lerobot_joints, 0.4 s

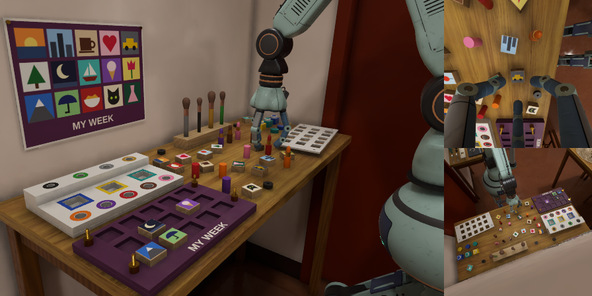R joints 5 8 124 3 36 -145, 360 -29 95, 2 1 -100, -75 66 -1, 49, tips 0 -32 146, 28 16 147, -29 17 147. Torso joints 192. Base. Camera 116 808 370, 38 -86 -33, -91 -42 4
{"j1.pos": 4.9, "j2.pos": 8.2, "j3.pos": 124.3, "j4.pos": 2.7, "j5.pos": 36.1, "j6.pos": -145.5, "grip.pos": 35, "thumb_x.pos": 0.0, "thumb_y.pos": -32.2, "thumb_z.pos": 146.2, "index_x.pos": 28.3, "index_y.pos": 16.0, "index_z.pos": 147.1, "middle_x.pos": -28.9, "middle_y.pos": 16.8, "middle_z.pos": 147.0, "t1.pos": 192.3, "forward.pos": 0.0, "left.pos": 0.0, "turn_left.pos": 0.0}

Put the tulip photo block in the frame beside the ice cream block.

{"j1.pos": 21.7, "j2.pos": 9.5, "j3.pos": 124.0, "j4.pos": 6.5, "j5.pos": 35.9, "j6.pos": -156.9, "grip.pos": 35, "thumb_x.pos": 0.0, "thumb_y.pos": -32.3, "thumb_z.pos": 146.2, "index_x.pos": 28.7, "index_y.pos": 15.9, "index_z.pos": 147.0, "middle_x.pos": -28.7, "middle_y.pos": 16.7, "middle_z.pos": 146.9, "t1.pos": 192.3, "forward.pos": 0.0, "left.pos": 0.0, "turn_left.pos": 0.0}
